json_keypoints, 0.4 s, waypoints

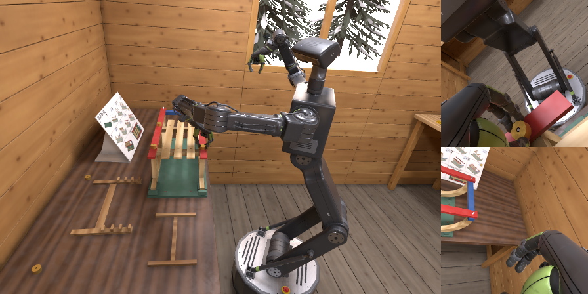R 360 -404 478, 0 0 -100, 98 -18 0, 34, tips 15 22 125, 24 71 126, 6 72 126, -10 40 66, -22 39 60. L 466 138 217, 1 -2 -100, 95 31 0, 16, tips 18 -32 124, 25 -66 126, 5 -61 124, -10 -43 56, -22 -41 51. Base. Camera 65 1186 831, 25 -84 -48, -94 -32 7
{"right": {"points": [360.2, -404.3, 598.3, 333.4, -399.4, 478.3, 386.7, -408.9, 478.3], "thumb": [15.2, 22.2, 124.7], "index": [24.1, 71.1, 125.9], "middle": [6.0, 71.6, 125.5], "ring": [-9.8, 40.0, 65.9], "little": [-21.5, 38.8, 59.8]}, "left": {"points": [464.7, 139.7, 337.3, 482.8, 143.6, 217.4, 448.3, 132.2, 217.3], "thumb": [17.6, -32.2, 123.5], "index": [24.7, -65.6, 125.5], "middle": [4.5, -61.5, 124.3], "ring": [-10.0, -42.8, 56.1], "little": [-21.6, -41.4, 51.1]}, "base": [0.0, 0.0, 0.000]}

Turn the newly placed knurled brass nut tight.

{"right": {"points": [359.9, -403.8, 598.6, 332.9, -398.8, 478.6, 386.6, -408.5, 478.6], "thumb": [15.2, 22.0, 124.7], "index": [24.1, 71.5, 125.9], "middle": [5.9, 71.3, 125.6], "ring": [-9.9, 39.9, 65.9], "little": [-21.1, 38.7, 59.3]}, "left": {"points": [464.6, 141.8, 337.5, 475.5, 142.4, 217.5, 454.0, 139.2, 217.5], "thumb": [8.5, -51.4, 115.6], "index": [21.5, -51.6, 121.4], "middle": [5.9, -55.2, 121.3], "ring": [-10.2, -43.1, 55.9], "little": [-20.9, -40.6, 51.9]}}
